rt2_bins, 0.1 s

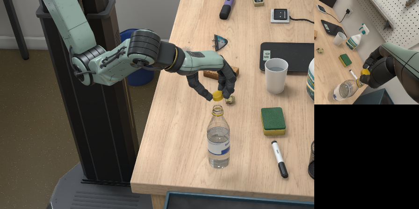R 304 519 252, 2 29 -96, -54 81 24, 21, tips 20 36 148, 27 76 150, 5 77 150, -16 71 145. Camera 1369 639 1153, -73 -19 -66, -17 98 -10

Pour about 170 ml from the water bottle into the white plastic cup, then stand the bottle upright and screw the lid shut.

0 132 126 127 128 128 130 241 128 128 128 128 128 128 128 128 128 128 128 128
